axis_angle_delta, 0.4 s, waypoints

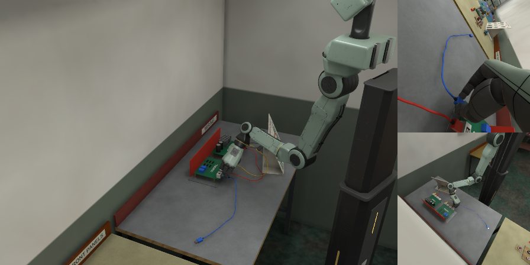R 546 114 61, 32 13 -94, -37 93 0, 4, tips 19 38 149, 21 69 151, 8 54 76, -13 51 68. Base. Camera -627 1315 1221, 67 -57 -48, -66 -75 -1

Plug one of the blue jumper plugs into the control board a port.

position: 0.6 0.3 0.0; gripper: 0.0; thumb: 0.1 1.0 -0.3; index: 0.2 -1.0 -0.3; middle: 0.0 -0.1 0.0; ring: 0.0 0.0 0.0
base: 0.0 0.0 0.1
